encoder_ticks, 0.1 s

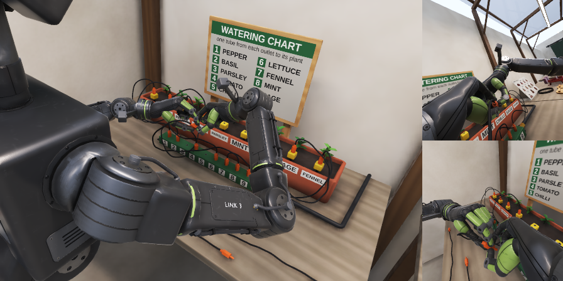R joints 57 28 -43 89 93 -77 14, 476 -21 204, -48 45 -75, 70 72 -1, 5, tips 18 28 107, 20 51 108, 6 45 62, -10 43 56, -22 42 51. L joints 31 36 -43 115 75 -18 -8, 467 -18 219, 28 -79 -54, -46 38 -80, 2, tips 16 -34 124, 16 -59 125, 6 -43 73, -10 -40 65, -21 -39 59. Torso joints 414. Base. Camera -125 -467 664, 70 45 -56, 58 -81 8
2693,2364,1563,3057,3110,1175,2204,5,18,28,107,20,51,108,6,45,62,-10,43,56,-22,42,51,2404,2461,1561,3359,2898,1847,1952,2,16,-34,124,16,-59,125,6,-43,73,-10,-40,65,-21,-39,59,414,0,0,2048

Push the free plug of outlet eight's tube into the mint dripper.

2693,2364,1563,3057,3110,1175,2204,0,17,31,105,21,43,102,6,45,62,-11,43,56,-21,41,51,2405,2463,1562,3361,2900,1846,1952,0,16,-37,124,16,-58,125,6,-43,74,-10,-41,66,-21,-39,59,414,0,0,2048
